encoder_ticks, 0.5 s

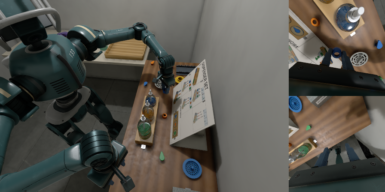R joints 92 45 -78 91 -88 103 50, 500 -238 1105, 0 1 -100, -8 -100 -1, 52. L joints 83 55 -92 95 -95 83 93, 482 297 960, 1 0 -100, -80 60 0, 30. Torso joints 456. Base. Camera 661 -300 1624, -31 57 -76, 90 43 -5
3092,2563,1162,3081,1043,3220,2621,52,2994,2679,1001,3133,967,2988,3110,30,456,0,0,2048

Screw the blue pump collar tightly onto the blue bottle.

3095,2562,1163,3080,1045,3223,2621,52,3106,2678,1031,3320,1054,3097,3691,25,454,0,0,2048
